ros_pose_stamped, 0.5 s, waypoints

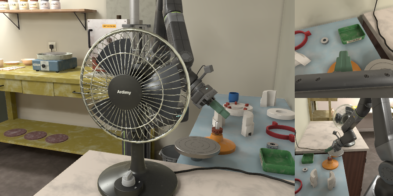R 561 -44 129, 70 40 -59, 50 -87 0, 0. Camera 1213 -756 424, -83 50 -25, 52 86 1
pose: {position: {x: 0.5607, y: -0.0442, z: 0.1293}, orientation: {x: -0.860, y: -0.230, z: -0.440, w: 0.117}}
gripper: {position: 0.0000}

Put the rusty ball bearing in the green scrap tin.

pose: {position: {x: 0.5224, y: -0.0579, z: 0.1251}, orientation: {x: -0.860, y: -0.230, z: -0.439, w: 0.118}}
gripper: {position: 0.0400}
